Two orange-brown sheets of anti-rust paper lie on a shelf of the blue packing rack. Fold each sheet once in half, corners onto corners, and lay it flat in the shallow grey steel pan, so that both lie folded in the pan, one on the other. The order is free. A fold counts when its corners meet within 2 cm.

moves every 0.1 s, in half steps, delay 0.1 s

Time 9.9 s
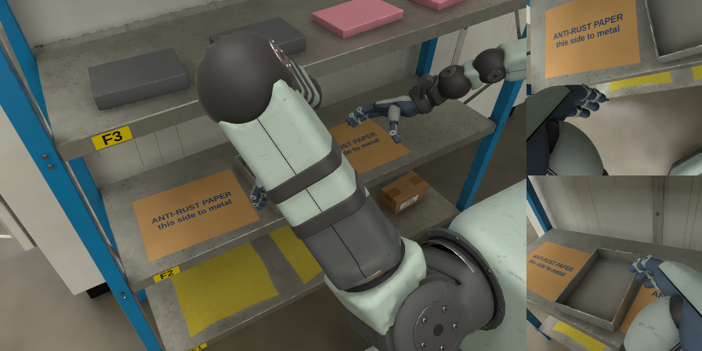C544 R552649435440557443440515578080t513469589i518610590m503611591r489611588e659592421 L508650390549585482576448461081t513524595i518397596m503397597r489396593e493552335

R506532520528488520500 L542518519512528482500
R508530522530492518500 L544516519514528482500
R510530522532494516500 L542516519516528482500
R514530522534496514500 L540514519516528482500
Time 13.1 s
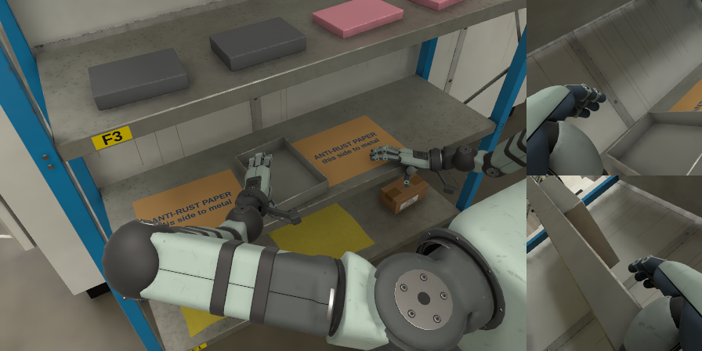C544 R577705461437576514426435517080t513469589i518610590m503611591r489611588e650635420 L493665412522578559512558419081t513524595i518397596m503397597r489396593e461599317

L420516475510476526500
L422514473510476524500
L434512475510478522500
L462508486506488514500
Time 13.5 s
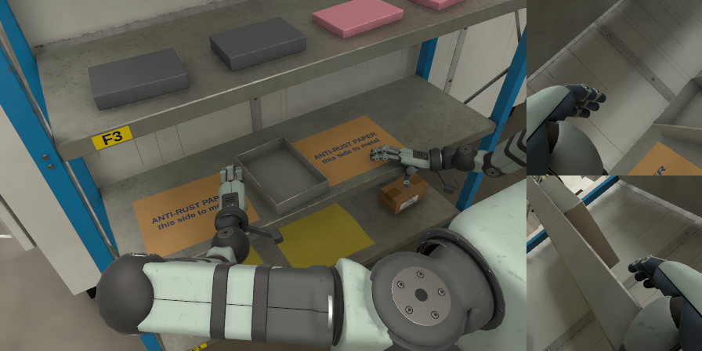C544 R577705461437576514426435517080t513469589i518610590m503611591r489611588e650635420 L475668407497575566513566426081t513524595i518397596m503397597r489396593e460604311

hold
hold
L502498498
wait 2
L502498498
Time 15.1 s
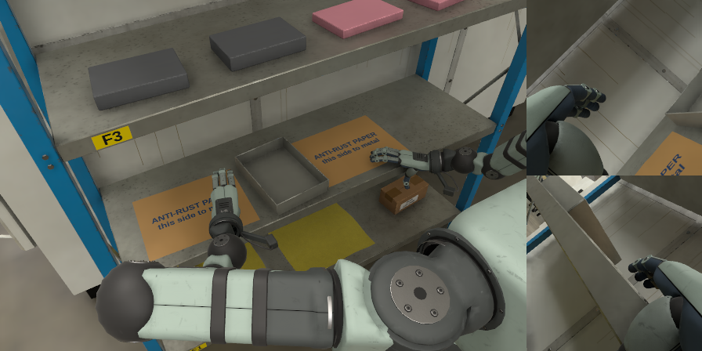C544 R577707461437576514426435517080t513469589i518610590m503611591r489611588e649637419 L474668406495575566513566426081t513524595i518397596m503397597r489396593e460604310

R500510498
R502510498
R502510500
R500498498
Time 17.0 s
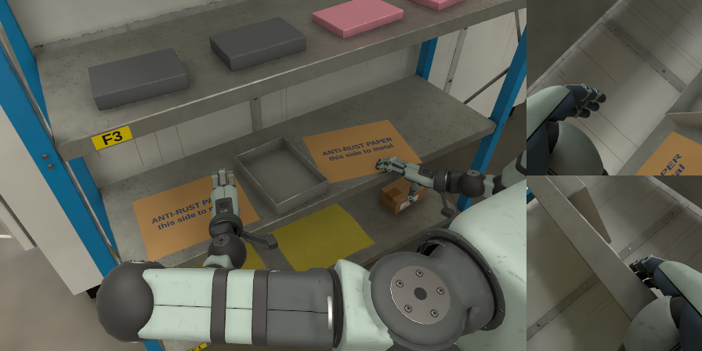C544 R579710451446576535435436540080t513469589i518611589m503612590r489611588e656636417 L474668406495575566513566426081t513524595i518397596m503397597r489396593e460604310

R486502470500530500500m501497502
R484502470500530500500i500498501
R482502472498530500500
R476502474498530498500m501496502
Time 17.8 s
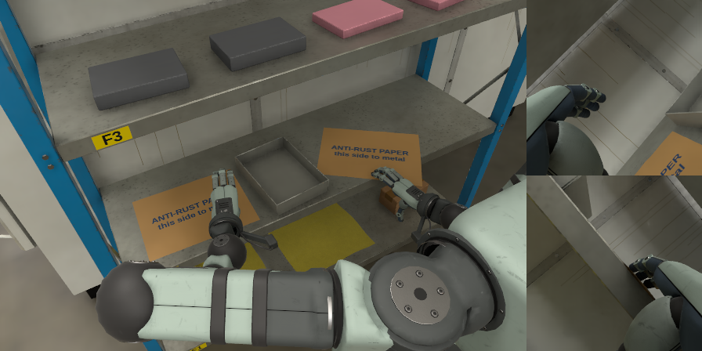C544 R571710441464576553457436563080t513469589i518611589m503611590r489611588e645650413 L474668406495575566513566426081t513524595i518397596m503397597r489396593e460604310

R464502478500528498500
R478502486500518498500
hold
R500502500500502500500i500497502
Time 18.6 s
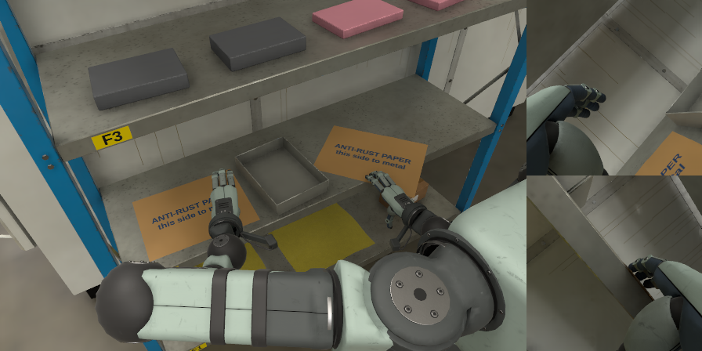C544 R566709438472576558466435568080t513469589i518610590m504611591r489611588e640659406 L474668406495575566513566426081t513524595i518397596m503397597r489396593e460604310

R504478498500498500500e520496498
R508476494506486504500e536490500
R514482488512474508500t500501502i500499501m500499501r500498502e552484499
R520488484514470508500t499504505i500496504m500497503r500495504e558482497
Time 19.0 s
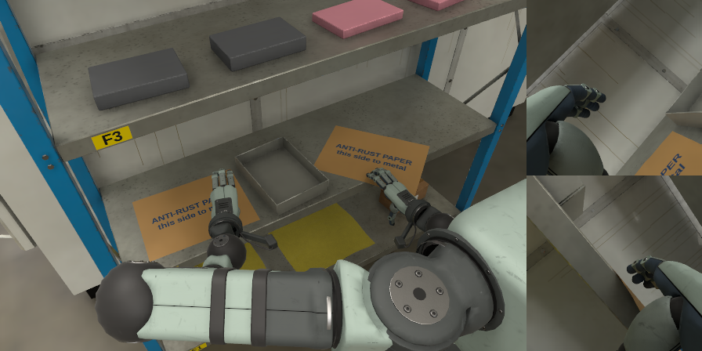C544 R567705437464573558461432562080t513469589i518608591m504606593r489611588e647658405 L474668406495575566513566426081t513524595i518397596m503397597r489396593e460604310

R524488488514470510500t500508507i500493506m500494505r500492507e558480495
R528486492516470512500t500510508i500490507m500491507r500490508e556480493
R534486498516470514500t500509506i500489507m500490507r500489508e550480491
R548486509516474518500t500507504i500489507m500489507r500488507e542480493
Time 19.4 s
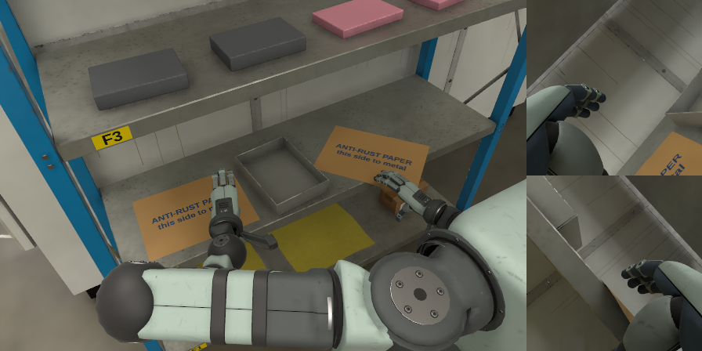C544 R572702435446563555455423545080t513479598i518598599m504598601r489600597e659653404 L474668406495575566513566426081t513524595i518397596m503397597r489396593e460604310

R562484517518480522500t500505503i500489506m500489505r500488505e538488484
R570488529518494520500t500505502i500489504m500489502r500489503e532506470
R575492541518510518500t500506503i500488502m500489501r500489501e523522456
R577496549518518518500t500507503i500490501m500489500r500490500e511534450
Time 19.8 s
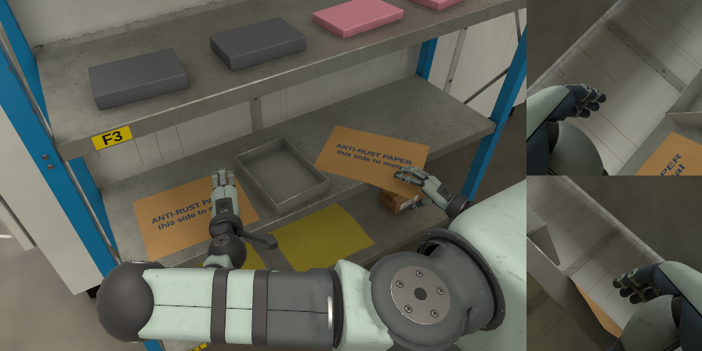C544 R586699442435547560465412532080t513486601i518583605m504584605r490585602e666654398 L474668406495575566513566426081t513524595i518397596m503397597r489396593e460604310

R571496553518522518500t500508503i500491500m500489500r500490500e497540452
R553494555516520514500t500510502i500491500m500489500r500490500e486540462
R531494554512518510500t500509501i500489500m500489500r500489500e478534474
R499494544t500508500i500489500m500489500r500489500e476524488
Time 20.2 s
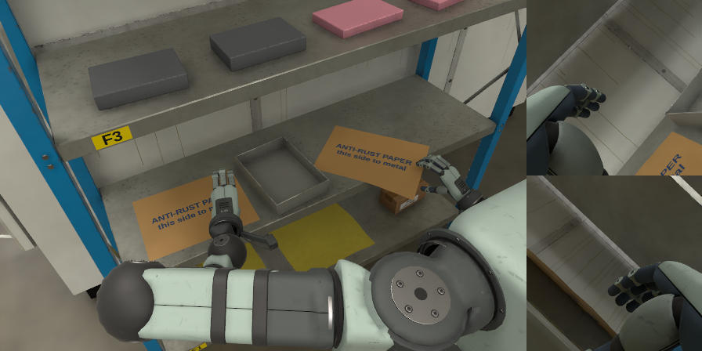C544 R598698454440532573479405525061t513497605i518571606m504570605r490572602e664662389 L474668406495575566513566426081t513524595i518397596m503397597r489396593e460604310

R474492528502504502500t500509500i500489500m500489500r500489500e480514496
R478492514t500510500i500495500m500495500
R492498502t500511500i500495500m500495500r500495500
Rt500511500i500496500r500496500
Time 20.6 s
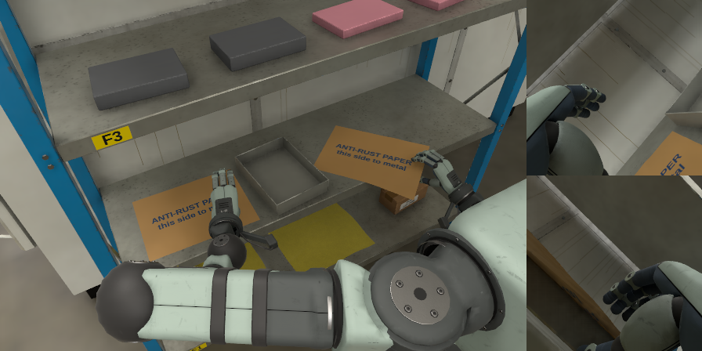C544 R594697458441531574481405525040t513508605i518562606m504560605r490561602e661664389 L474668406495575566513566426081t513524595i518397596m503397597r489396593e460604310

Rt500511500
Rt500502500i500497500m500498500
R500498500t500507499i500495499m500497499
R500498498t500502500i500500499m499500500
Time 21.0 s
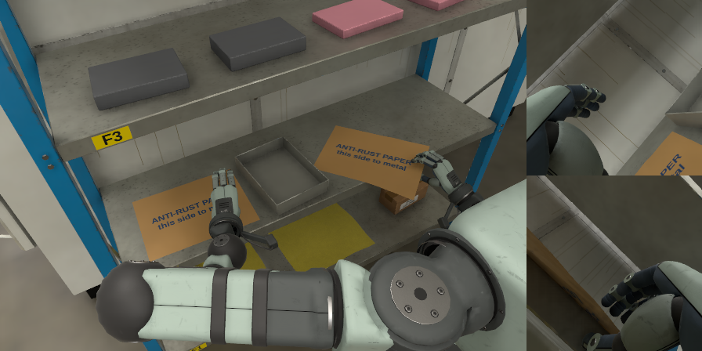C544 R594697458441531574481405525028t513517604i518557605m504557605r490559602e661664389 L474668406495575566513566426081t513524595i518397596m503397597r489396593e460604310

R502498490500506500500i500501500
R504500484500510500500t500502500
R502500488t500502500m500501500e502506486
R500498494500502500500
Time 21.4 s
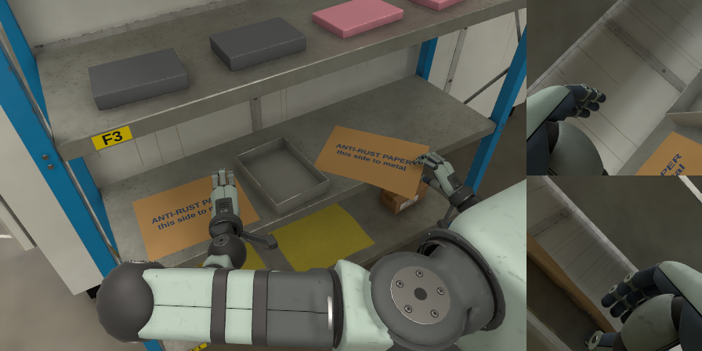C544 R595697456444531577482405526025t513520604i518558605m503558605r490559602e662664387 L474668406495575566513566426081t513524595i518397596m503397597r489396593e460604310

R502498498
Rt500501500i500498500m500498500r500499500
Rt500505500i500495500m500495500r500496500
Ri500495500r500496500
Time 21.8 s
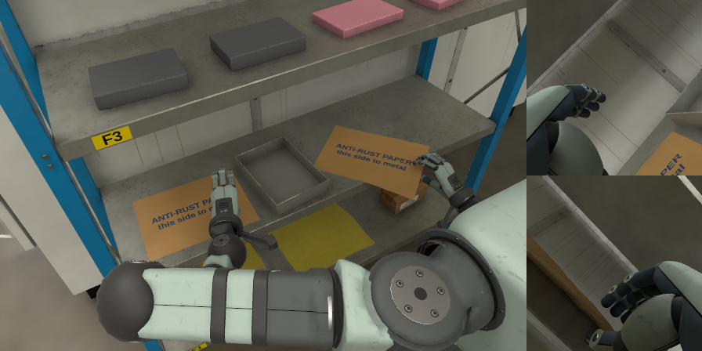C544 R595697456444532577482405526021t513522604i518556605m503556605r490557602e662664387 L474668406495575566513566426081t513524595i518397596m503397597r489396593e460604310

Rt500504500i500495500m500495500r500496500
Rt500504500i500495500m500495500r500496500
Rt499504500i500495500m500495500r500496500
Rt499504500i500494500m500495500r500496500
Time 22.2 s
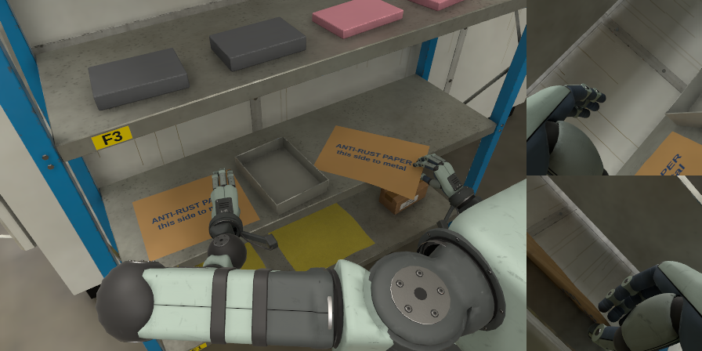C544 R595697456444532577482405526010t513527604i518549606m503550605r490552602e662664387 L474668406495575566513566426081t513524595i518397596m503397597r489396593e460604310

Rt500504500i500494500m500495500r500495500
Rt500504500i500494500m500495500r500495500
Rt500504500m500495500r500495500
Rt500505500i500494498m500495500r500495500
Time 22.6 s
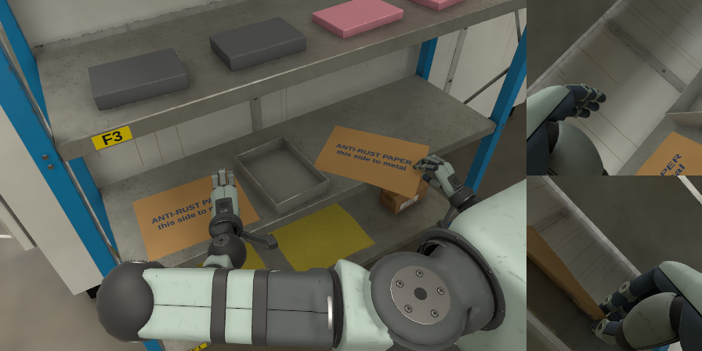C544 R595697456444532577482405526000t513532605i518543606m503544606r490546602e662664387 L474668406495575566513566426081t513524595i518397596m503397597r489396593e460604310

Rt500505500m500494500r500495500
Rt500506500r500495500
Ri499499500m501498499r500495500
Rt501508498i499497499m501497498
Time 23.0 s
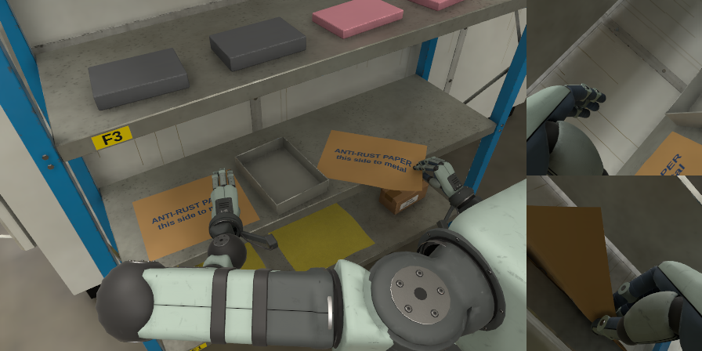C544 R595697456444532577482405526000t512533606i518542605m503541607r489540602e662664387 L474668406495575566513566426081t513524595i518397596m503397597r489396593e460604310

Ri499496498m501496498
hold
hold
hold
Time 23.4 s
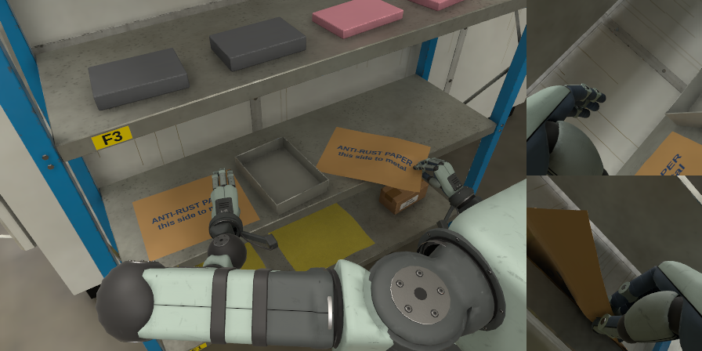C544 R595697456444532577482405526000t512533606i518542605m504540606r489538602e662664387 L474668406495575566513566426081t513524595i518397596m503397597r489396593e460604310

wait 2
R498468504498492496500
R494438508496482490500
R490428508496480486500
R486428508496480486500
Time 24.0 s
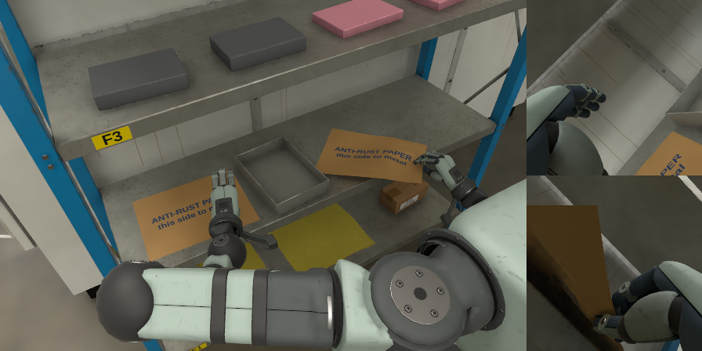C544 R593687457440537571473407526000t512533606i518542605m504540606r489538602e671653393 L474668406495575566513566426081t513524595i518397596m503397597r489396593e460604310

R478422510494480486500
R468412512494480482500e540418529
R454410511496480478500e528426524
R442412511496482476500e514438526
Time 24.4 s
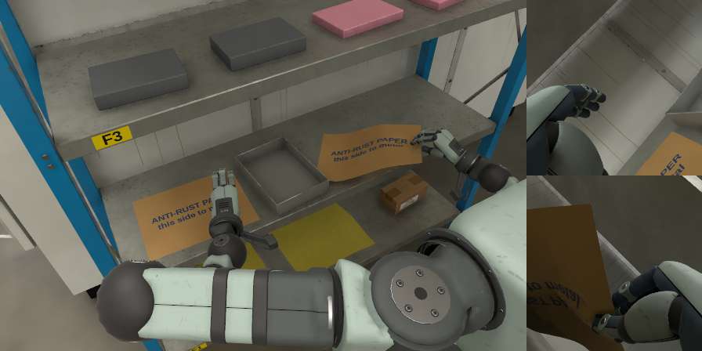C544 R586670460436548560457413524000t512533606i518542605m504540606r489538602e679636400 L474668406495575566513566426081t513524595i518397596m503397597r489396593e460604310

R432420511496484478500
R426422511498484480500
R422428511498482484500
R418436513498478486500
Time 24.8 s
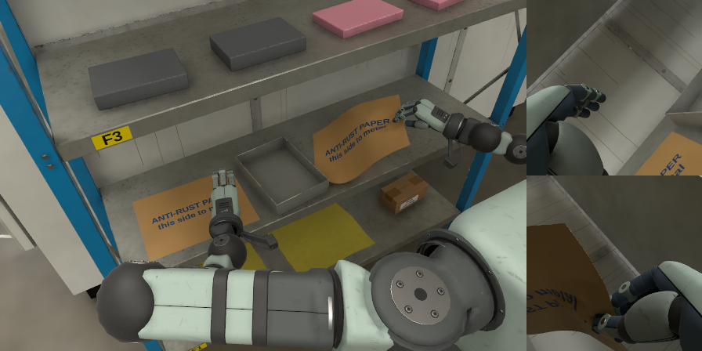C544 R572655462437558553443420520000t512533606i518543605m504540606r489538602e677629406 L474668406495575566513566426081t513524595i518397596m503397597r489396593e460604310

R414442513498476490500
R412448513498474494500e433502547
R406458509500470494500e421502549
R404468505500468494500e411500549
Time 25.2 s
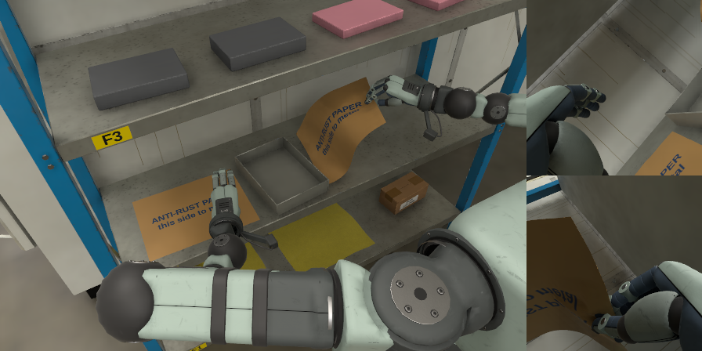C544 R553644465433562540435424510000t512533606i518543605m504540606r489538602e663628417 L474668406495575566513566426081t513524595i518397596m503397597r489396593e460604310

R404478503502466496500e407498543
R406484499502464498500e402494537
R406490491500466498500
R410494481500470498500
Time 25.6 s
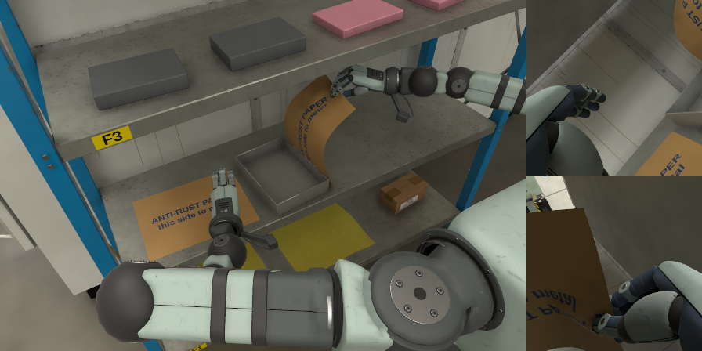C544 R531640465426564522433426492000t512533606i518542605m504540606r489538602e642627425 L474668406495575566513566426081t513524595i518397596m503397597r489396593e460604310

R414496469498474498500
R418496461496480496500
R421500457496486496500
R423502457496490496500e422498495
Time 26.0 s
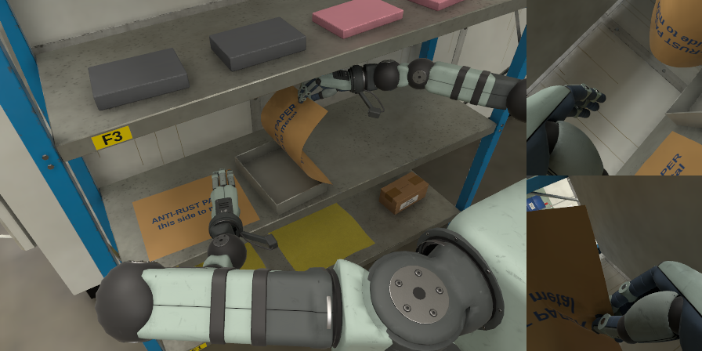C544 R512639458426566507434428481000t512533606i518542605m504540606r489538602e624623427 L474668406495575566513566426081t513524595i518397596m503397597r489396593e460604310

R429504457498494496500
R435506459500496496500
R440510463504498494500
R446512465506500494500
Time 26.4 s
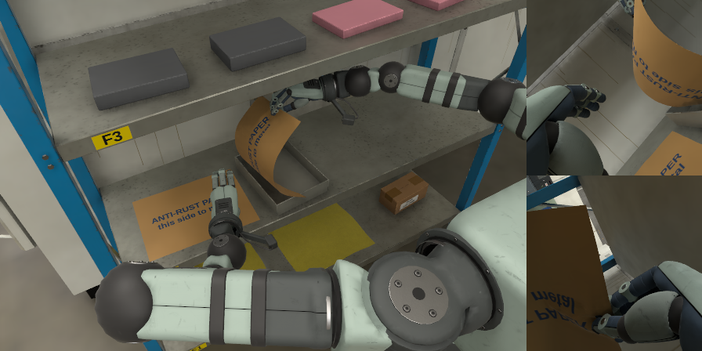C544 R497641449428569503432430478000t512533606i518542605m504540606r489538602e610622425 L474668406495575566513566426081t513524595i518397596m503397597r489396593e460604310

R468508478504502496500
hold
hold
hold
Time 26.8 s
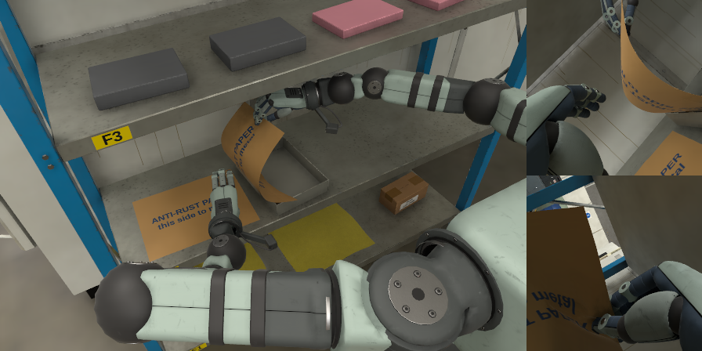C544 R491643445429571505430432477000t512533606i518542605m504540606r489538602e607622424 L474668406495575566513566426081t513524595i518397596m503397597r489396593e460604310

hold
hold
hold
R504498500
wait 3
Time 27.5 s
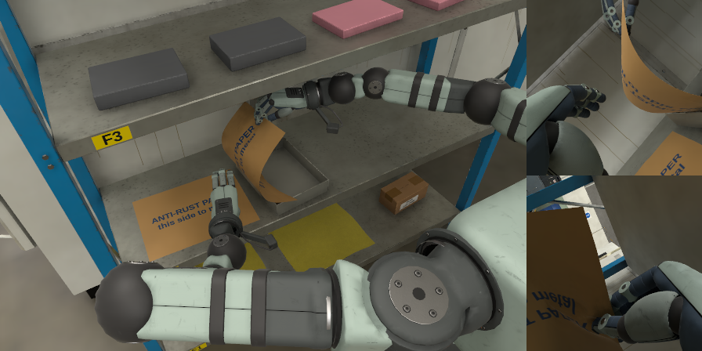C544 R491643445429571505430432477000t512533606i518542605m504540606r489538602e607622424 L474668406495575566513566426081t513524595i518397596m503397597r489396593e460604310

R502496504504502500500
R502494510506504502500
R504494512508506502500
R504496512508506502500
hold
